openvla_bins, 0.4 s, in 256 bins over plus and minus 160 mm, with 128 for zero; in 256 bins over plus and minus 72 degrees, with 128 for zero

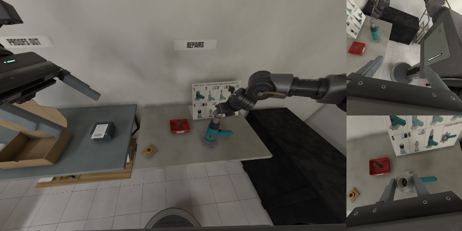R 267 -18 673, -10 23 97, 98 -14 13, 45. L -195 -14 237, 74 53 41, 1 60 -80, 110. Base. Camera 1501, 0 -71 -71

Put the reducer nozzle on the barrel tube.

128 130 131 128 128 128 82 128 128 128 128 128 128 255 128 128 128
